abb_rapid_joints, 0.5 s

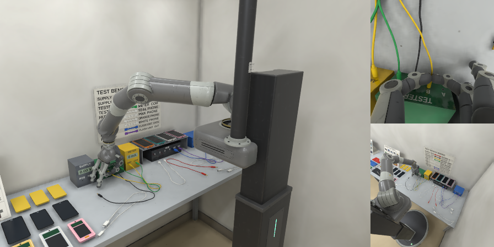R joints -55 79 -43 76 -107 -50 89, 649 294 36, 12 -3 -99, -16 99 -5, 0, tips 0 -14 159, 30 96 176, 0 7 160, -30 95 176. Torso joints 877. Base. Camera -558 855 721, 70 -64 -30, -67 -74 1
MoveAbsJ [-54.7,78.8,-43.0,75.9,-107.3,-49.9,89.4], vmax, fine, tool0;
g_MoveTo 0.0;
Set_thumb [0.0,-13.6,159.2];
Set_index [30.3,95.6,176.3];
Set_middle [0.0,7.1,160.4];
Set_ring [-30.3,94.7,176.3];
Set_torso [877.1];
Set_base [0.0,0.0,0.0];

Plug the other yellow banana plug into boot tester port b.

MoveAbsJ [-55.5,77.8,-43.1,77.5,-106.9,-48.5,87.9], vmax, fine, tool0;
g_MoveTo 1.3;
Set_thumb [0.0,-18.6,157.2];
Set_index [30.3,111.2,167.3];
Set_middle [0.0,13.1,157.9];
Set_ring [-30.3,114.2,164.6];
Set_base [0.7,0.0,-0.1];
